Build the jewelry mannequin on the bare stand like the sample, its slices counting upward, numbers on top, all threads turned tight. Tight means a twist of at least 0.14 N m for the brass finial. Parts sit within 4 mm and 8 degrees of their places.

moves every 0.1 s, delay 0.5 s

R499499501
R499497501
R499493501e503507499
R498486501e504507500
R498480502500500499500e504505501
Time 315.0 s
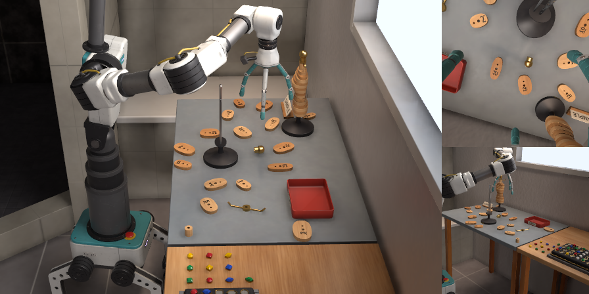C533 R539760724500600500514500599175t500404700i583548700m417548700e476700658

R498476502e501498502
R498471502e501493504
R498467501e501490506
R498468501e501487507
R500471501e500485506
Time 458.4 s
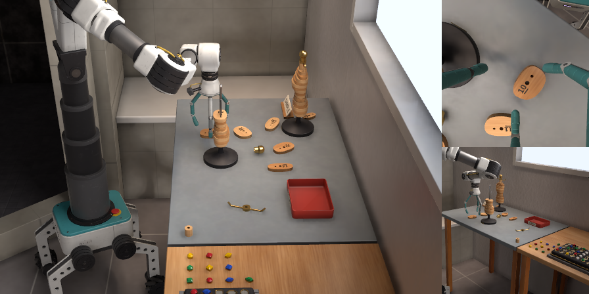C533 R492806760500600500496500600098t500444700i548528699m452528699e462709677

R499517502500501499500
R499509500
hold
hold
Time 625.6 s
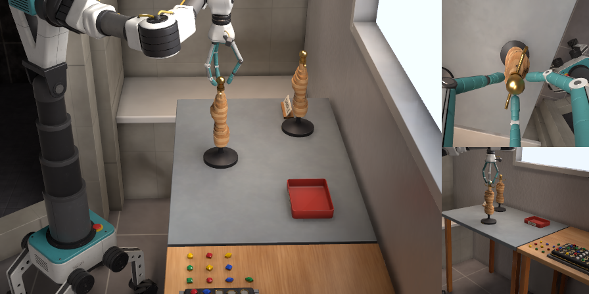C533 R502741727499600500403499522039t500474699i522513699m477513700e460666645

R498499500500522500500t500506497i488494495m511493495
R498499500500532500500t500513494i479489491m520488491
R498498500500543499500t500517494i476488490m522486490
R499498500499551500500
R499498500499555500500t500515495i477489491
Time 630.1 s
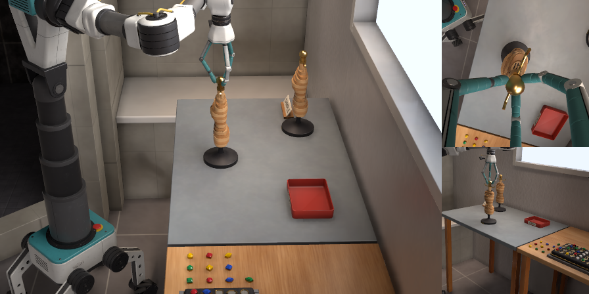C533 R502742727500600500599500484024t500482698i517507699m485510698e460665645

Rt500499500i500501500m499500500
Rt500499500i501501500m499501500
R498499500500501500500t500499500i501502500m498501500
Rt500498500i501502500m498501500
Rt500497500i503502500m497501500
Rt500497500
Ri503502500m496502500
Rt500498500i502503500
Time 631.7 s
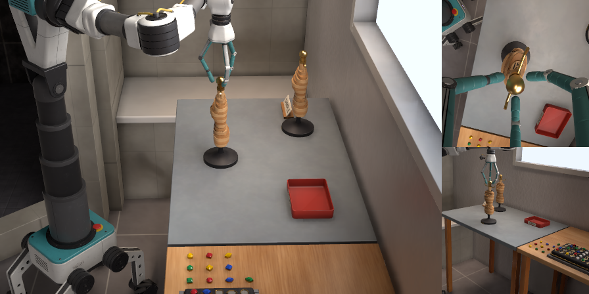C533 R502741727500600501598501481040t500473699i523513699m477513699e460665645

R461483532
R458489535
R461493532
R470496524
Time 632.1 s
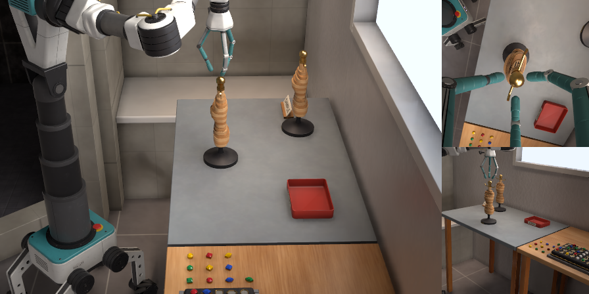C533 R499729729500600501598500481041t500473699i523514699m477514700e461666646

R479497516
R488498509
R494498504
hold
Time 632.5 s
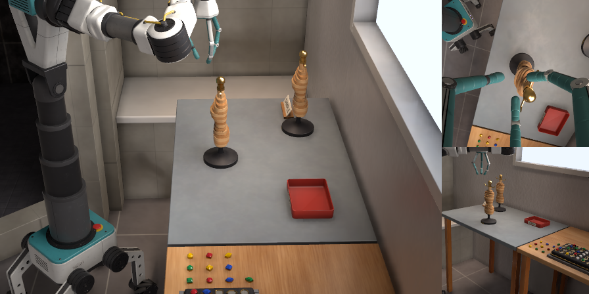C533 R488725739500600501598500481041t500473699i523514699m477514700e466671651

hold
hold
hold
hold
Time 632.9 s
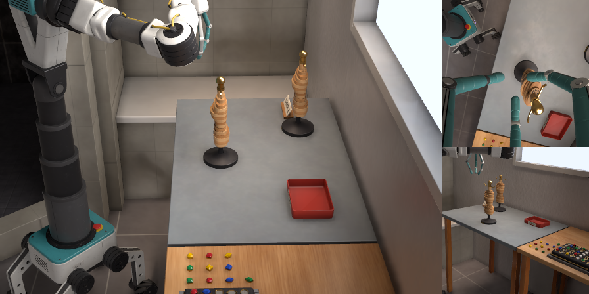C533 R481724745500600501598500481041t500473699i523514699m477514700e471677657

hold
hold
hold
hold
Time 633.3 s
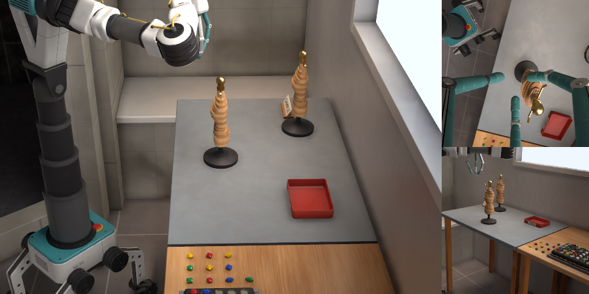C533 R481724745500600501598501481041t500473699i523514699m477514700e471677657

hold
hold
hold
hold
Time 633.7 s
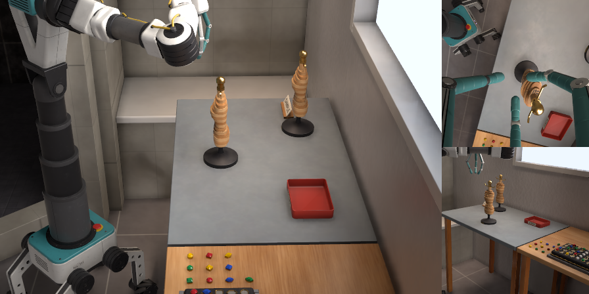C533 R481724745499600501598501481041t500473699i523514699m477514700e471677657

done
